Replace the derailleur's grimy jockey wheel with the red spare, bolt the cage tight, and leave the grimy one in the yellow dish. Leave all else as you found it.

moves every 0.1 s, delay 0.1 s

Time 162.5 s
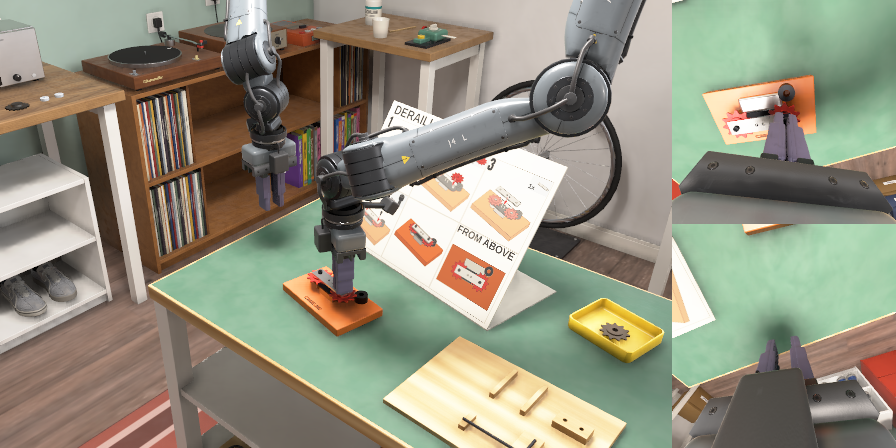C529 R469651540500600500420500440020e459526590 L504662483500600500518500402006e577567457

L499500500500558500500
L499500500500558500500e474484481
L499500500500558501500
L499500500500559501500
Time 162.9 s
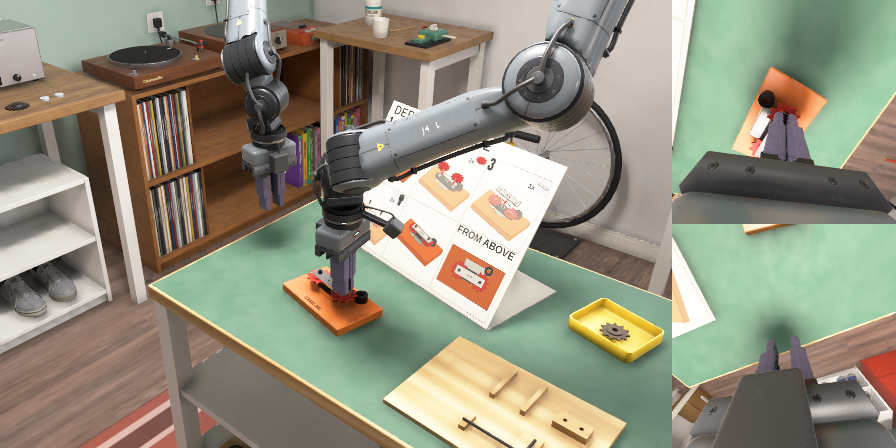C529 R469651540500600500420500440020e459526590 L504662483500600500434500424006e567562448

L499500500500559500500
L499500500500558500500
L499500500500558500500
L499500500500558501500
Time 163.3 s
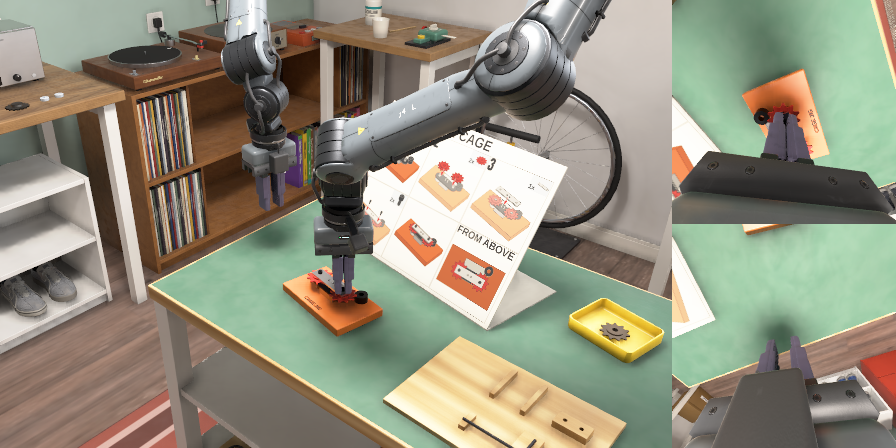C529 R469651540500600500420500440020e459526590 L504662483500600500400500504006e557555443

L499500500500559501500
L499500500500558500500
L499500500500558500500
L499500500500557501510
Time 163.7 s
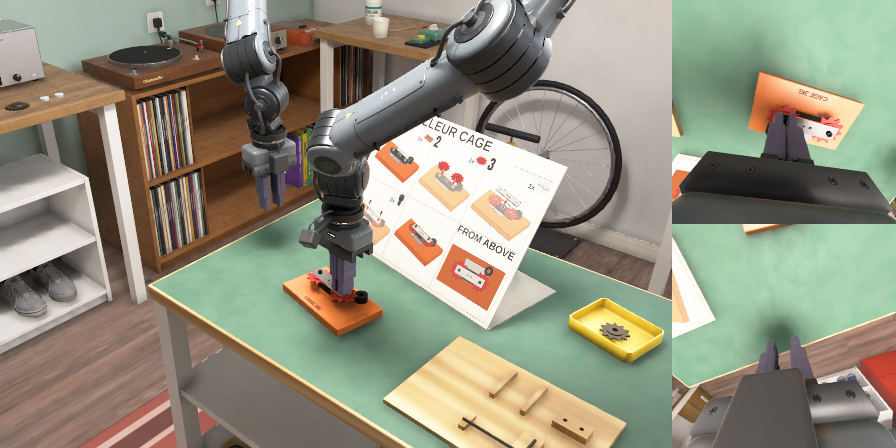C529 R469651540500600500420500440020e459526590 L504662483501600500440500580006e548548442

L499500500500548501508e481484502
L500500500500533500500
L500500500500506500500
L500500500500478500500
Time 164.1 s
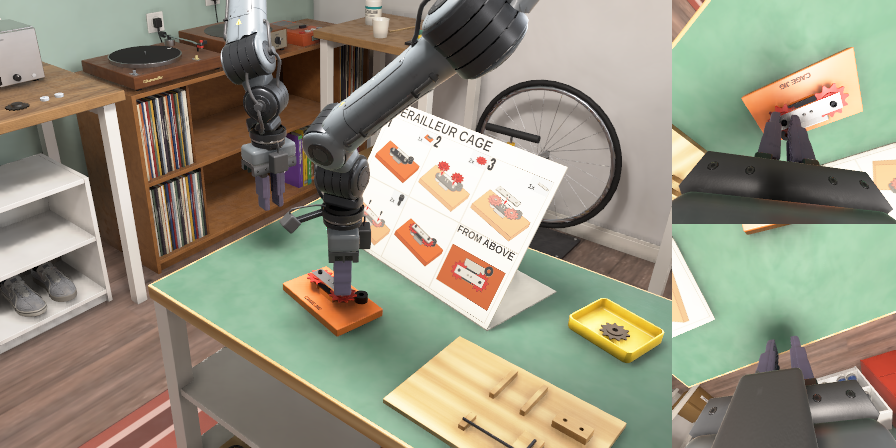C529 R468651540500600500420500440020e459526590 L504662483500600500497500600014e541541442

L501500500500457500500
L500500500500446500500
L500500500500443500500
L500501500499443500500
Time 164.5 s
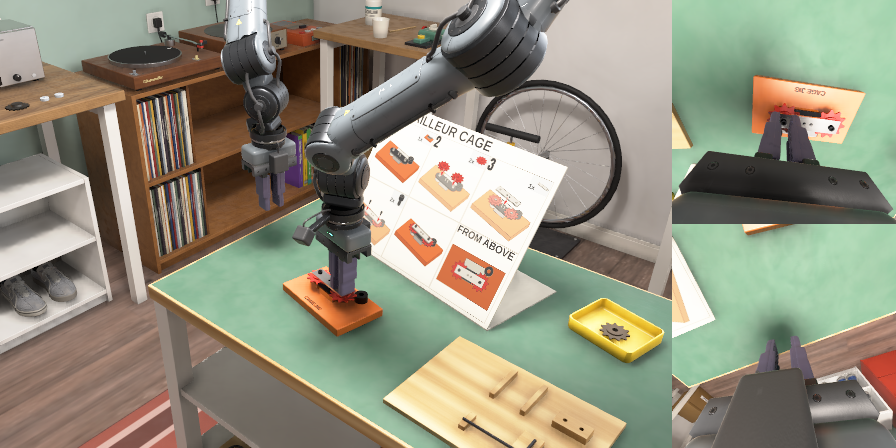C529 R469651540500600500420500440020e459526590 L504662483500600501435500576014e547546441

L500501500499443500500
L500500500500442500500
L500500500500442500500
L500500501500442500500
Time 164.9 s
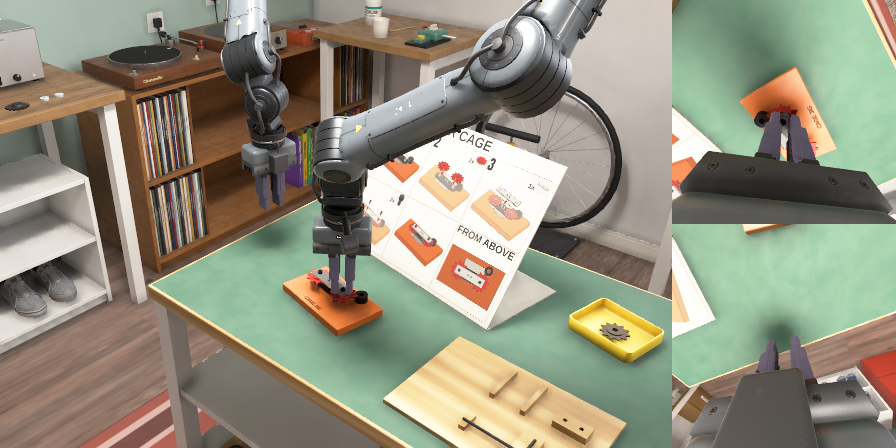C529 R469651540500600500420500440020e459526590 L504662483500600500401500485014e558556444

L500500501500442500500
L500500500500443500500e520513510
L500501500500443500500
L499500500499443500500
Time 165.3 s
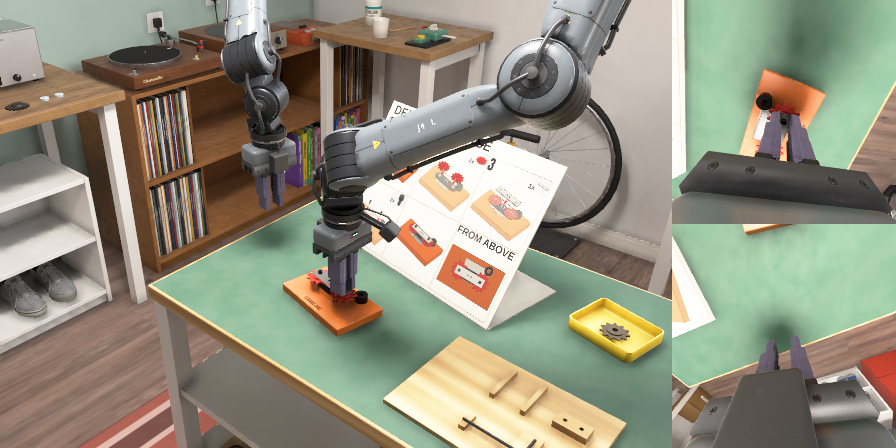C529 R469651540500600500420500440020e459526590 L504662483500600501441501420014e565560447

L500500500499443500500
L500500501500442501500
L500501500500442501500
L500501500500443500500
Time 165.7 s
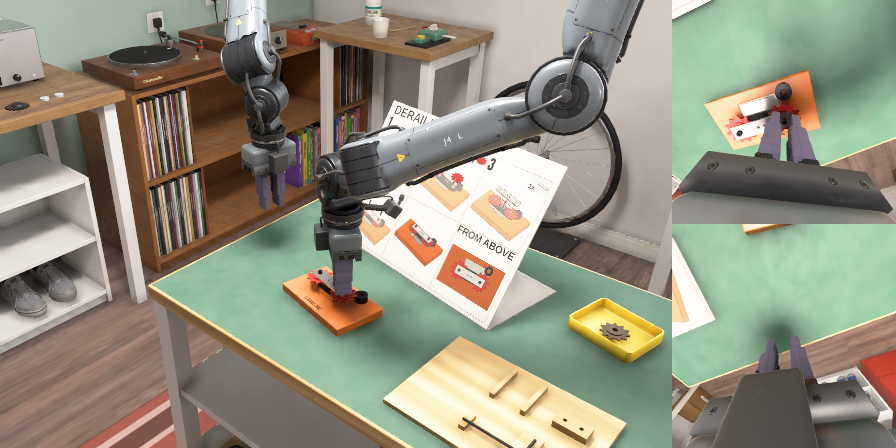C529 R469651540500600500420500440020e459526590 L504662483500600500526500403014e575566456

L499499501500443500500e516507521
L500500500499443500500
L499500500499443500500
L500500501499443500486
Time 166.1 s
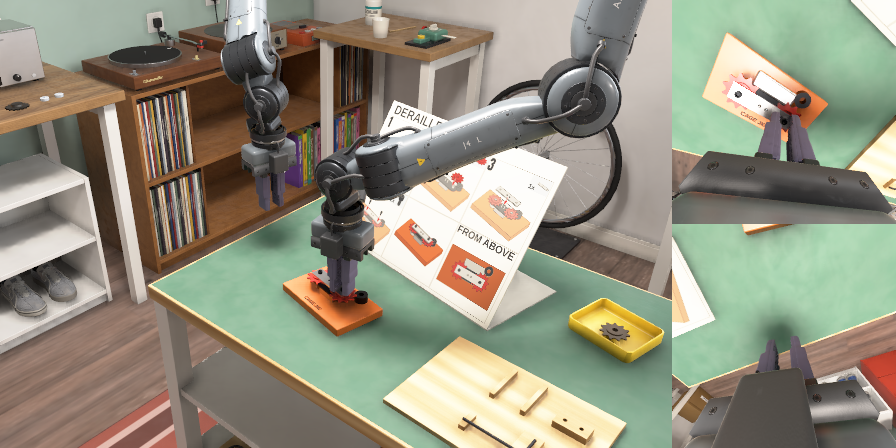C529 R469651540500600500420500440020e459526590 L504662483501600500591500460014e583570466

L499500501499443501500
L499499500499445501500
L499499500499453500500e502500516
L499500500499467500500
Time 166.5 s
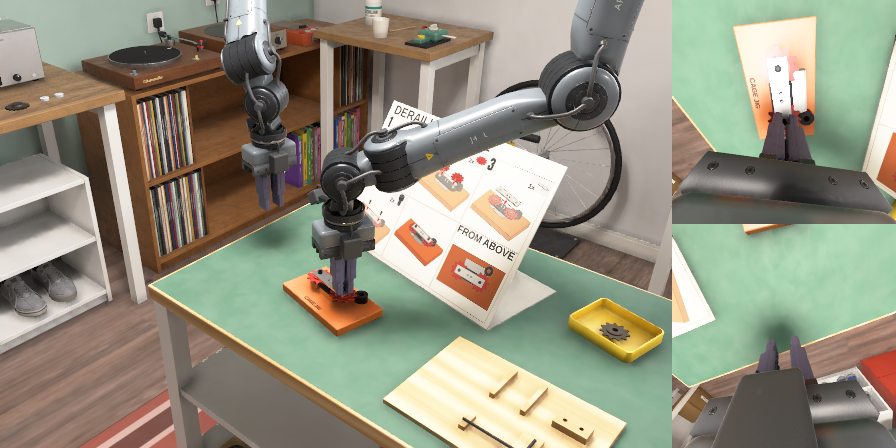C529 R469651540500600500420500440020e459526590 L504662483500600500590499543007e587571476

L499500501500495501500
L499500501500523501500
L499500501500543500500
L499500501500554500500
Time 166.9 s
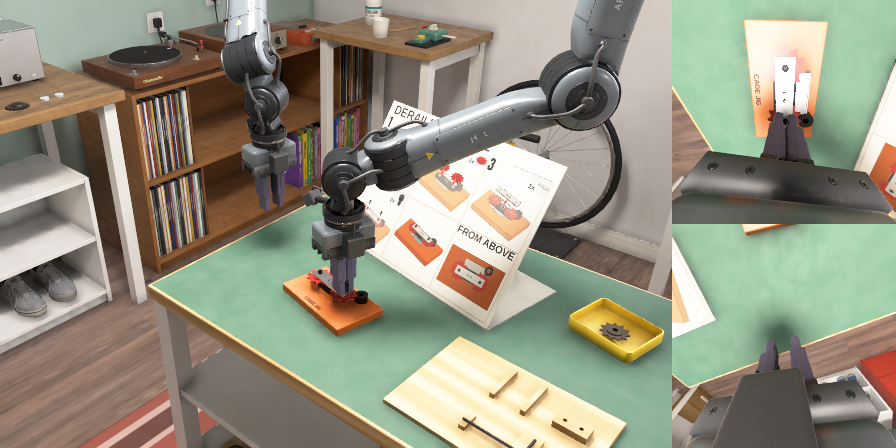C529 R469651540500600500420500440020e459526590 L504662483500600500593500537006e587571477

L499500501500558500500e493498474
L499500501500558500500
L499500501500558500500
L499500501500558501500
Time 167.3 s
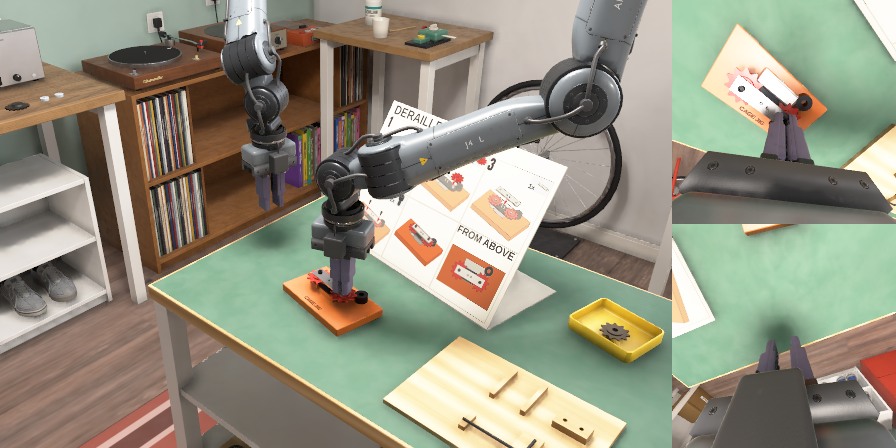C529 R469651540500600500420500440020e459526590 L504662483500600500582500443006e583570465

L499500501500558501500e482492475
L499500501500558500500
L500500500500558500500
L500500500500557500500
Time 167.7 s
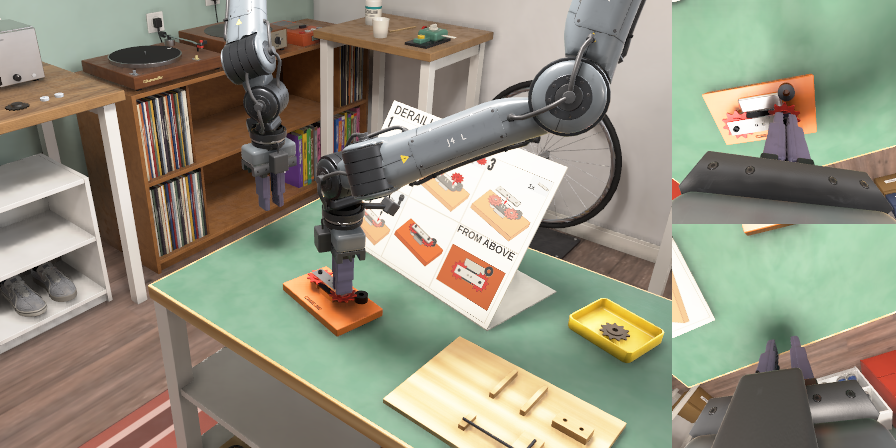C529 R469651540500600500420500440020e459526590 L504662483500600500517500401006e577567457

L500500500500557500500
L500500500500558500500
L500500500500557500500
L500500500500557500500e475484486
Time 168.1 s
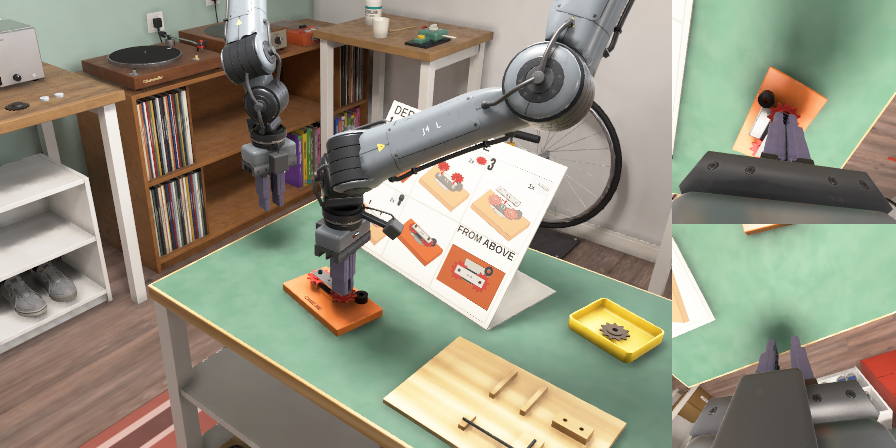C529 R469651540500600500420500440020e459526590 L504662483500600500434500425006e567561448

L499500500500557500500
L499500500500557500500
L499500500500557501500
L499500500500557501500
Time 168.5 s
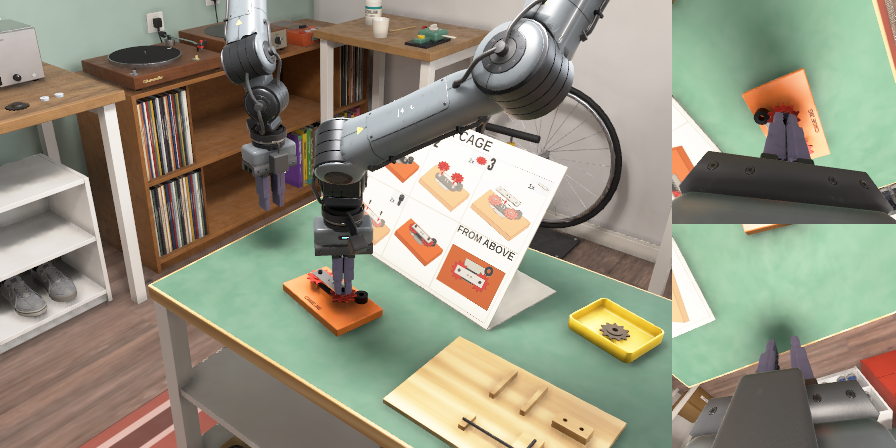C529 R469651540500600500420500440020e459526590 L504662483500600501401500516006e555553443

L499500500499558501500
L499500500499557501500
L499500500500557501500
L499500500500558500500
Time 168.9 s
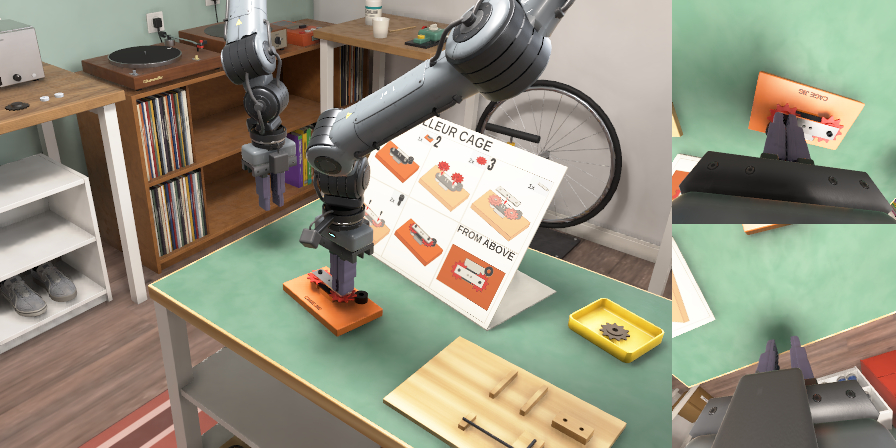C529 R469651540500600500420500440020e459526590 L504662483500600500441500580006e548548442

L499500500500558500500
L499500500500556501500e479481505
L500500500500548501500
L500500500500536500500
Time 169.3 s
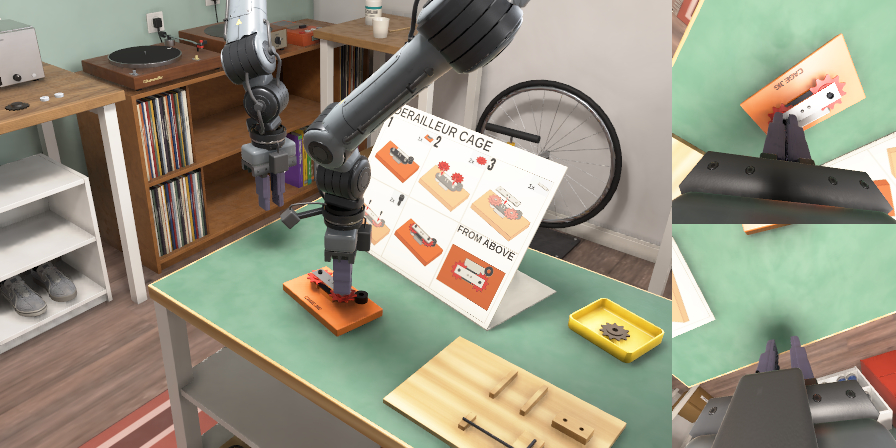C529 R469651540500600500420500440020e459526590 L504662483500600500523500597007e539540443

L499500500500520500500e496498502
L499500500
hold
hold
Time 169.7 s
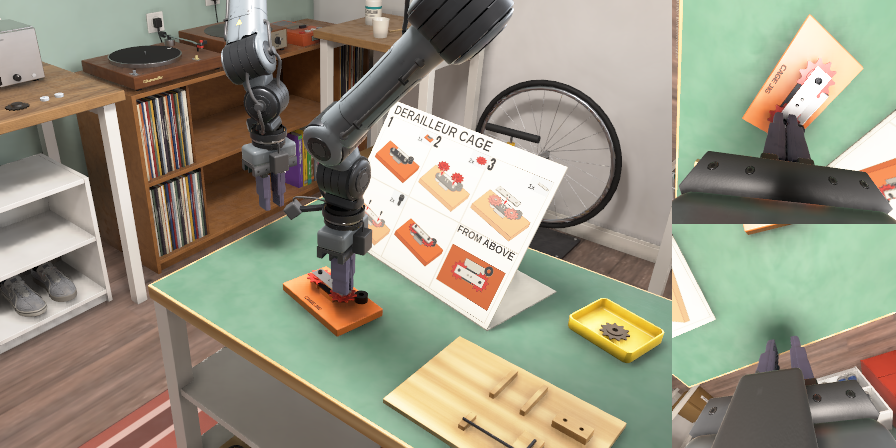C529 R469651540500600500420500440020e459526590 L504662483500600500547500588006e536537444

L499500500500499500510
hold
hold
hold
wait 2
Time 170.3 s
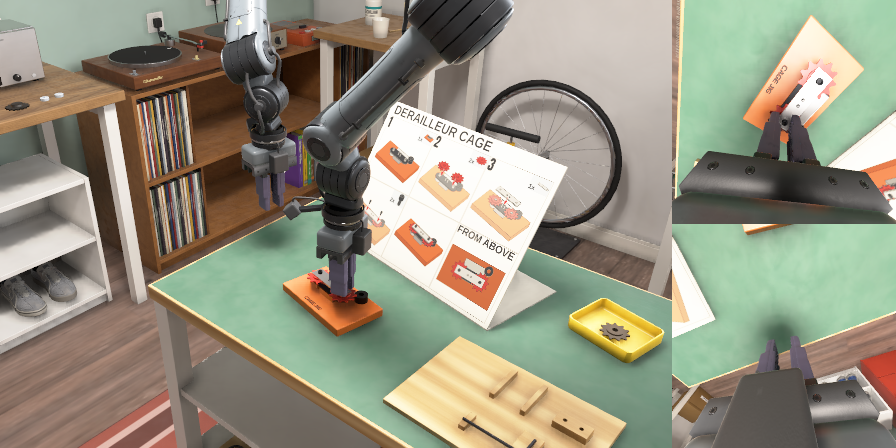C529 R469651540500600500420500440020e459526590 L504662483500600500546500589016e536538444

hold
hold
L500496500
L501491498500499500512
L505487491500491500500
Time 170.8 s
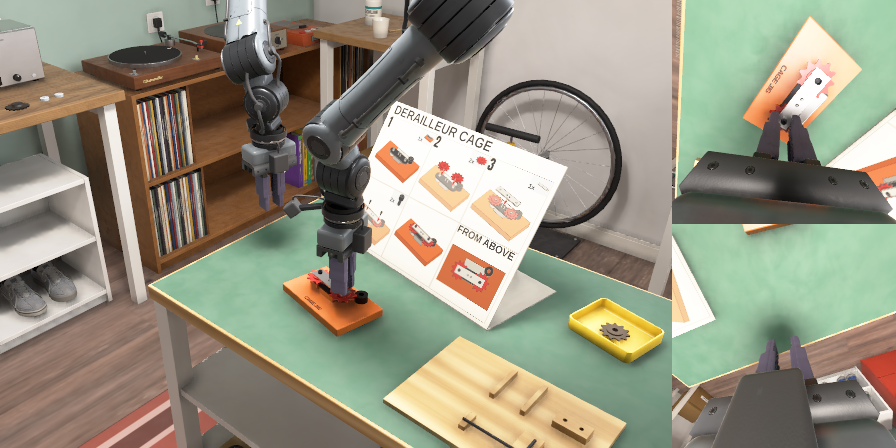C529 R469651540500600500420500440020e459526590 L504661483500600500546500589016e536537443

L511486484500481500500
L520488471500468500500
L526492462500457500500
L529495457500452500500
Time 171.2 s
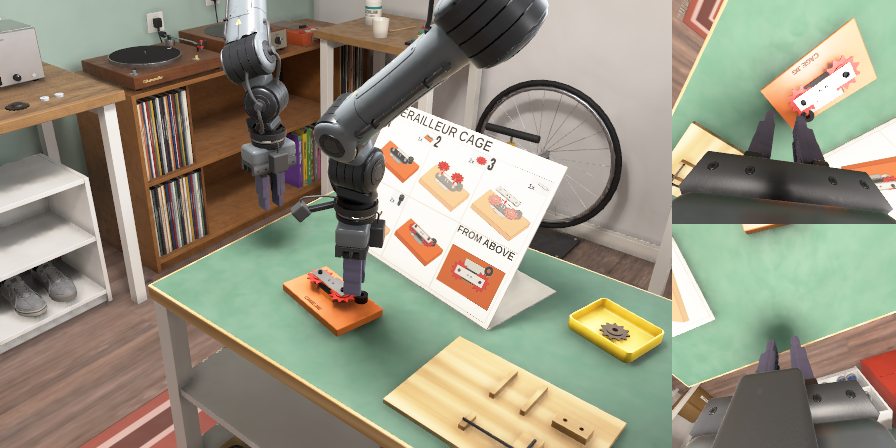C529 R468651540500600500420500440020e459526590 L510655473500600500510500600028e542535431

L529497457500451500500
L530499456500450499500
L530500456500450499500
L529502456500450500500e545497477
